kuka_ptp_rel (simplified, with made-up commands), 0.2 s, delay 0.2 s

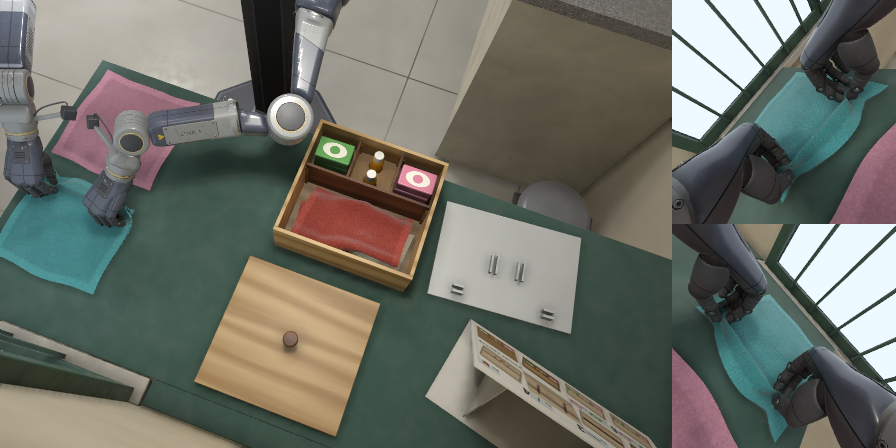R joints 52 72 -87 80 64 -52 12, 606 -245 16, 3 0 -100, 95 31 2, 0, tips 18 35 122, 23 51 124, 5 49 125, -13 47 122, -27 49 109. L joints 0 71 -78 61 42 -61 43, 611 -92 15, 3 -1 -100, -93 37 -3, 1, tips 15 -37 121, 18 -54 124, 2 -51 125, -13 -49 122, -27 -51 109. Torso joints 500. Base. Camera 894 450 1130, -36 -6 -93, -33 94 7

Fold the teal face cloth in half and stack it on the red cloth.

R: PTP_REL {A1 -0.06, A2 0.02, A3 0.00, A4 -0.01, A5 -0.02, A6 -0.03, A7 0.05}
R: GRIP(0.1)
R: SET_thumb({thumb_x -0.3, thumb_y 1.7, thumb_z -0.4})
R: SET_index({index_x 0.0, index_y -2.8, index_z 0.0})
L: PTP_REL {A1 0.05, A2 -0.01, A3 0.01, A4 0.02, A5 0.02, A6 0.02, A7 -0.03}
L: GRIP(0.0)
L: SET_thumb({thumb_x -0.1, thumb_y -1.1, thumb_z -0.5})
L: SET_index({index_x -0.2, index_y 2.1, index_z -1.0})
